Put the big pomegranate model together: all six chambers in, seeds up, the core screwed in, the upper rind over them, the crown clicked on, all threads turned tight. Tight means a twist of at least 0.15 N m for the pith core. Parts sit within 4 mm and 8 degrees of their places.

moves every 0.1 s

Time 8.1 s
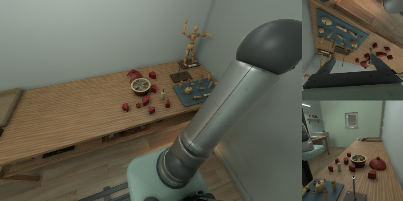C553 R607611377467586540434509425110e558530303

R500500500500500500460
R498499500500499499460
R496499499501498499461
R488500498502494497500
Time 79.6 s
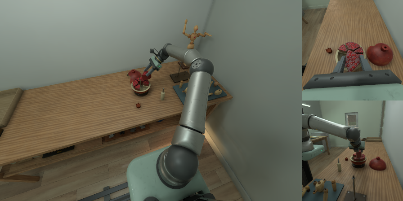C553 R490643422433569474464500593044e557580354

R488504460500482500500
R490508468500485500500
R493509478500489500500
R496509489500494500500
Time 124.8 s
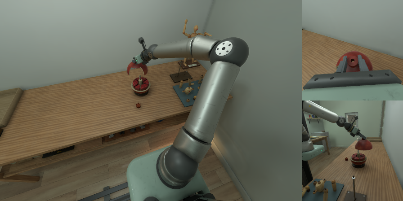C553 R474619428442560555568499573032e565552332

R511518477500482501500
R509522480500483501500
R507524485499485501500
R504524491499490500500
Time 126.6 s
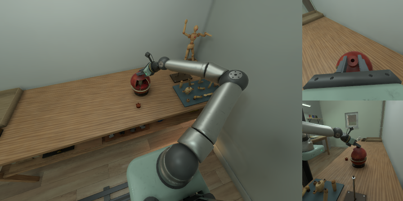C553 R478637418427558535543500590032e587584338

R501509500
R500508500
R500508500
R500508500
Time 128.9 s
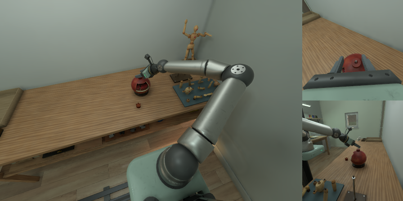C553 R478637414431559542551500586056e583571335

R497506475498511498500
R498509474498512499500
R500511474499513499500e424440477
R499512474499515498500e426456478
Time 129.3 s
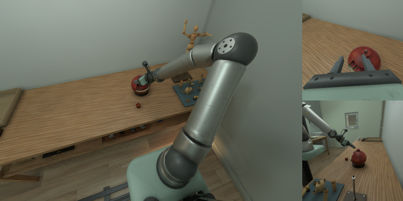C553 R477641402440561552566501575056e556541325

R500515472499517498500
R500519469499518498500
R500522468498519498500
R501526469498519498500
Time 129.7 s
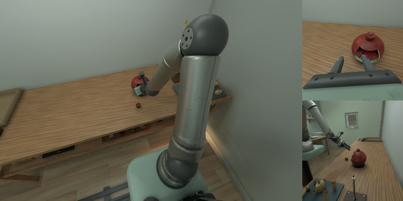C553 R477649389458563565584501554056e529532318

R500529471498519498500
R500531473497519499500
R500534476497518499500
R501534482498517499500
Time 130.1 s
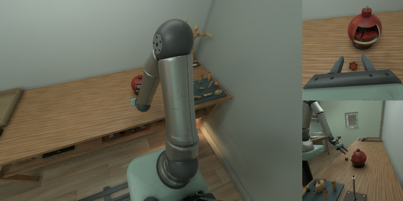C553 R477662377478566572596501528056e513537324

R500530491498514499500
R500523498498510499500e485519519
R500514500499505500500e493512513
R500507501500502500500e497506506
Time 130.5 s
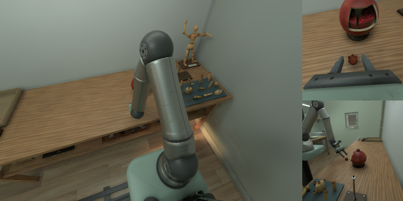C553 R477673375490568573599500513056e505545331

hold
hold
hold
hold
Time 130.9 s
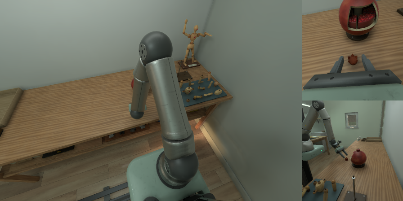C553 R477673375491567573599500512056e505546332

R500502500
R500505501
R500510504
R499515505
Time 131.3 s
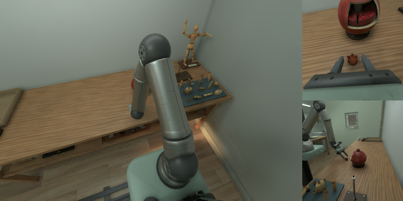C553 R477676376491568573599500512056e504548334

R499516505
R499514504
R500509503
R500505502
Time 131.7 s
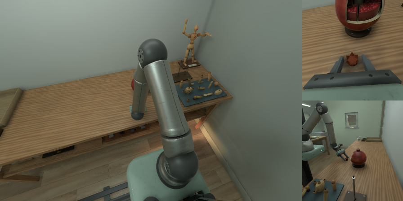C553 R477682378491567573599500513056e503554339

hold
hold
hold
R500500500499500500460
R500500500499500500460
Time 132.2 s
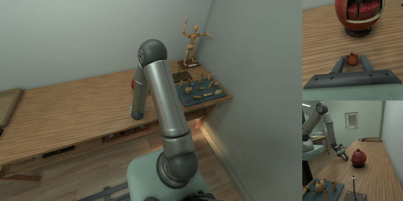C553 R477682378491568573599500513035e503554339

R500500500500500500465
hold
hold
hold
R500497500
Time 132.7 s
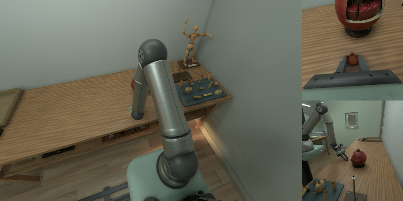C553 R477682378491568573599500513034e503554339

R500491500500501500500
R501479501500503500500
R501466502500504500500
R501456506500505500500
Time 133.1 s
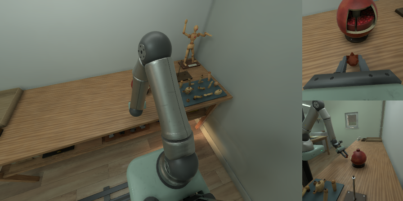C553 R477670378494568573600500508034e504546332

R501451511500507500500
R502449517500508500500e513468459
R503451523500507500500
R504456530500507500500
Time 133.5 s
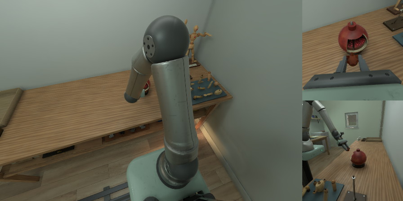C553 R478648387502568573600500497034e509531314

R503460535500507500500
R504465541500508500500
R504472544501508500500
R503481545501507500500
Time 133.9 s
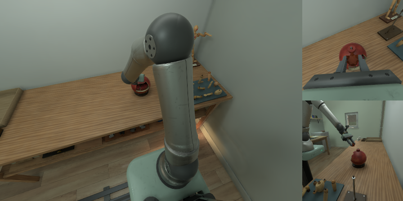C553 R480634406511568573599500485034e511530310

R504489543500506500500
R504499534500504500500
R503506522501503500500
R501507510
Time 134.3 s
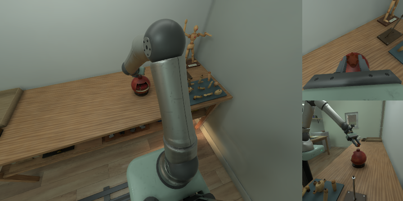C553 R481634419515568572598501479034e509534319

R500505502
R500502500
hold
hold
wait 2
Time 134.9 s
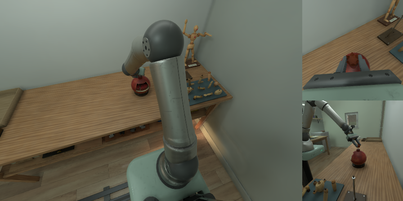C553 R481635419515567572598501479034e509535320

R500501500499500500500
R500502500
R499504500499500499500
R499506499
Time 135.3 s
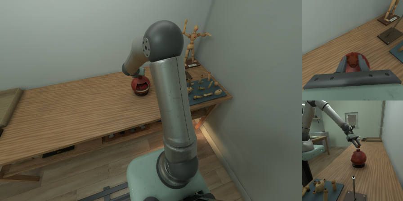C553 R481636419516568571598500479034e508536320

R500507500
R500507500
R500507500
R500506500
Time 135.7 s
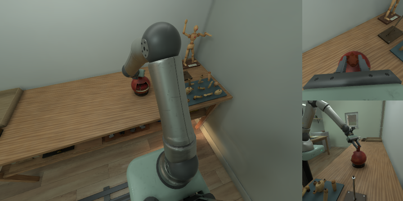C553 R481639419516568571598499479034e507537322

R500506500
R500506500
R500506499
hold
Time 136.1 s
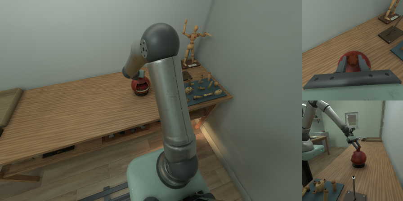C553 R481640419516568572598500479034e507538323

R500507500
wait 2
R500508500
R500510500
R500512500
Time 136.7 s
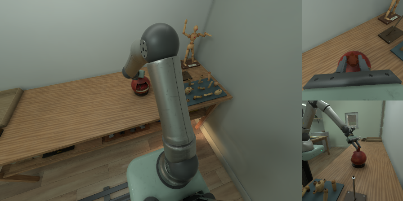C553 R481640419516567572598500479034e507538323

R500513500
R500514500
hold
hold
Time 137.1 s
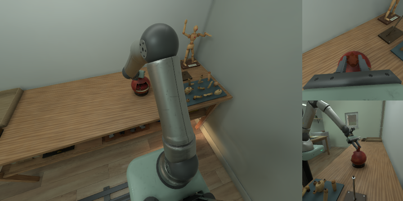C553 R481640419516567573598500479034e506538323

R500515499
R500517500
R500519500
R500520500
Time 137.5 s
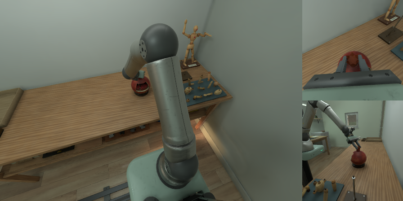C553 R480641420516566573598500479034e506538324

R500520500
hold
hold
R500510500
R500502500
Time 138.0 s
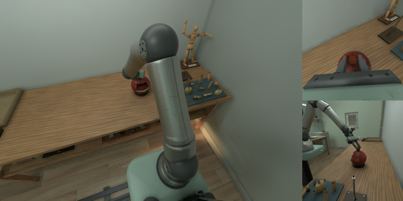C553 R481641419516567573598500479034e506538323

R500500500
R500499500
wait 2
R500500500499500500520
hold
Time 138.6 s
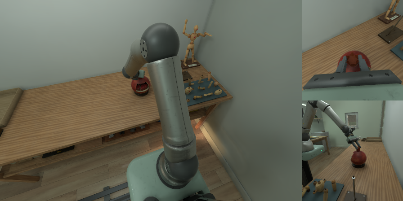C553 R481641419516568572598500479039e507538322

hold
hold
R500501499500500500500
hold
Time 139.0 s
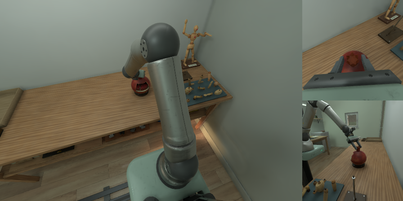C553 R481641419516568571598499479054e507537322

hold
hold
R500499499
R500496498
R499488494
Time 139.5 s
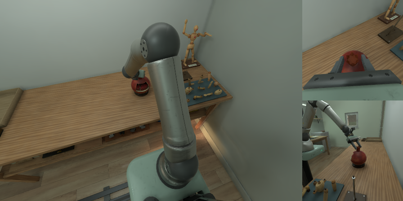C553 R481640418516568571598499479054e507537322

R497480489
R496472484
R496467482
R497467483
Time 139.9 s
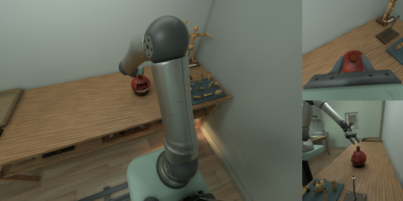C553 R479628412516568571598499479054e510531312

R497472485
R498478489
R498484492
R499492496
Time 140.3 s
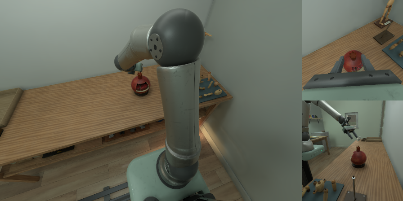C553 R478618406516568571598499479054e513526304

R499496498
hold
hold
hold
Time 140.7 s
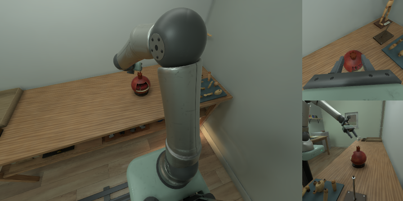C553 R478616406516568571598499479054e513526304

hold
hold
hold
hold
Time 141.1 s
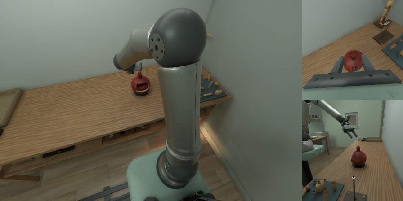C553 R478617406516568571598499479054e513526304

hold
hold
hold
hold
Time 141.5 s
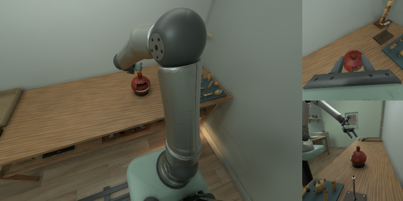C553 R478617406516568571598499479054e513526304

done
